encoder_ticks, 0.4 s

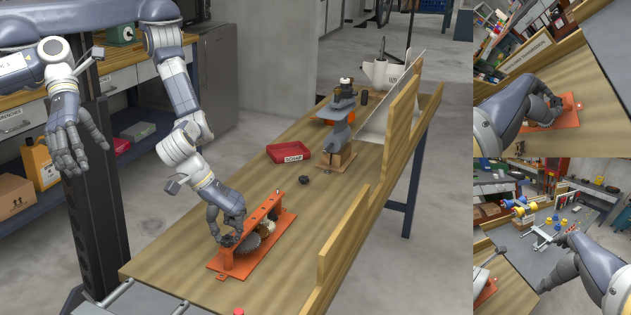R joints 60 91 -72 133 53 -102 122, 442 -220 325, 40 24 -88, 64 -77 8, 96, tips 15 -12 123, 21 106 124, 4 106 125, -13 107 122, -28 104 102. L joints -19 49 -29 58 -14 -91 71, 596 -6 95, 0 1 -100, -85 -53 0, 10, tips 21 -29 124, 15 -64 126, 6 -45 63, -10 -43 56, -22 -42 51. Torso joints 593. Base. Camera 1270 -583 735, -66 60 -44, 68 73 -2
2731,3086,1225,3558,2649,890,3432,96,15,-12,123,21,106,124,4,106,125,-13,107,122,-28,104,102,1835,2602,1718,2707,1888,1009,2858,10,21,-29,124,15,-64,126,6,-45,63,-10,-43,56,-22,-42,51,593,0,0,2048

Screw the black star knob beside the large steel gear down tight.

2733,3085,1224,3558,2648,892,3431,96,15,-12,123,21,106,124,4,106,125,-13,107,122,-28,104,102,1882,2565,1703,2778,1930,1077,2717,0,11,-61,110,22,-27,107,6,-45,63,-10,-43,56,-21,-41,51,593,0,0,2048
